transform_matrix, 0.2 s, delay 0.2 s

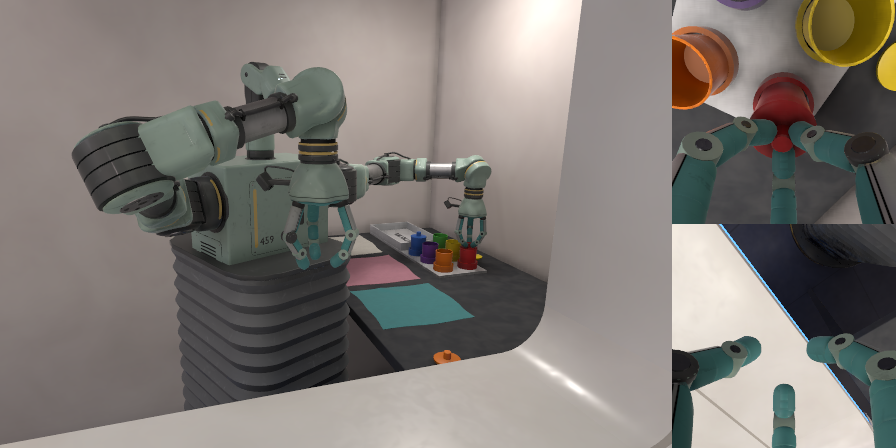R 382 -131 1169, 0 0 -100, 0 100 0, 39, tips 0 -28 146, 24 14 146, -24 14 146. L 132 726 973, 0 0 -100, -58 82 0, 10, tips 0 13 146, 13 -7 146, -10 -6 146. Base. Camera 919 -583 1396, -72 65 -24, 67 74 1
right matrix: -1.000 0.002 -0.003 0.382 0.002 1.000 -0.001 -0.131 0.003 -0.001 -1.000 1.169; gripper: 0.039; thumb: 0.000 -0.028 0.146; index: 0.024 0.014 0.146; middle: -0.024 0.014 0.146
left matrix: -0.818 -0.576 -0.003 0.132 -0.576 0.818 -0.004 0.726 0.004 -0.002 -1.000 0.973; gripper: 0.010; thumb: 0.000 0.013 0.146; index: 0.013 -0.007 0.146; middle: -0.010 -0.006 0.146
base: 0.000 0.000 0.000

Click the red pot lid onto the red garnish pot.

right matrix: -1.000 0.002 -0.003 0.381 0.002 1.000 0.001 -0.131 0.003 0.001 -1.000 1.169
left matrix: -0.818 -0.576 -0.002 0.131 -0.576 0.818 -0.004 0.725 0.004 -0.002 -1.000 0.965; gripper: 0.000; thumb: 0.001 0.000 0.140; index: -0.003 0.004 0.136; middle: 0.004 0.002 0.138
